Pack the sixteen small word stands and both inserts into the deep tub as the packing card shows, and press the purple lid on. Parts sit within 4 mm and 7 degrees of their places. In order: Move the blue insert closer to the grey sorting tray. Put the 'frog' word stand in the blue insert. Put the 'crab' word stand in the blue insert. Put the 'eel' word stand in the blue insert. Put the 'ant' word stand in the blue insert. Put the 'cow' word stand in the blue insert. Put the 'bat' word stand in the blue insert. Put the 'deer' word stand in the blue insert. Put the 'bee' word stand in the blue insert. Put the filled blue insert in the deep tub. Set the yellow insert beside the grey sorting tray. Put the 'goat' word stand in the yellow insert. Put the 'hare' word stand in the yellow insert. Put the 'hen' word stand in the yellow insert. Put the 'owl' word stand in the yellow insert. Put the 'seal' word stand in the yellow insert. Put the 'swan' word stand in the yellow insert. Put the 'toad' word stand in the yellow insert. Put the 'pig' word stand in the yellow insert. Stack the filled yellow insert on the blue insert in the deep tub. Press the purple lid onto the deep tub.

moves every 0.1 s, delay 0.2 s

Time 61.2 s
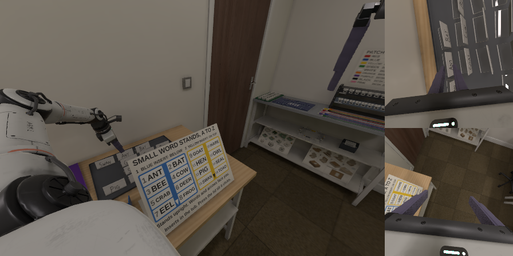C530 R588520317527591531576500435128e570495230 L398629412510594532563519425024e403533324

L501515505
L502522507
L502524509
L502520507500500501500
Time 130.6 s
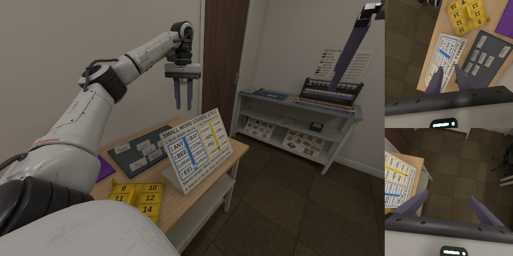C530 R588520316526591531576500435128e568495229 L491559391499600500403499523036e439523340

B519500485
R497499500 L497499499 B508500496
B506500508
B514500521
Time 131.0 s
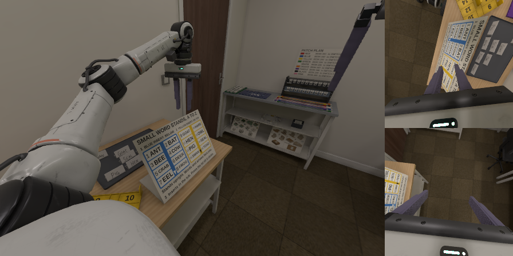C530 R588520316526591531576500435128e569495229 L490559391499600500403499523036e442523342

R500501501 L500501502 B525501534
L501503503 B536502547
R500501503 B543502557
L498501501 B549503564
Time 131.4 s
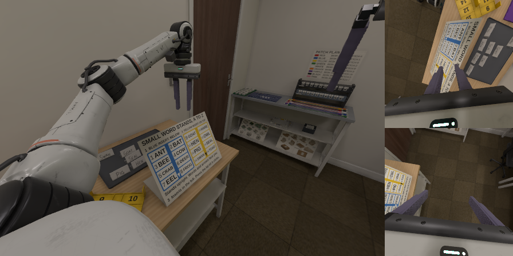C529 R588520317527591531576500435128e569495227 L490558392500600500403500523036e444523343

B552503569
B554503572
B553504572
B551504569
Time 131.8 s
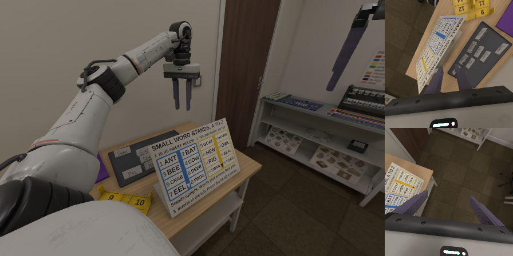C530 R588520317527591531576500435128e568495226 L490558391500600500403500523036e444523342

B546503563
B540502555
B533501544
L500499499 B524501532
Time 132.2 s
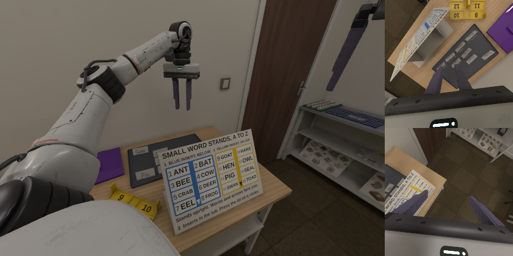C530 R588520317527591531576500435128e568495227 L490559391500600500403500523036e443523342

R500499499 B514501519
R500499498 L500499499
L501499498
L501499498
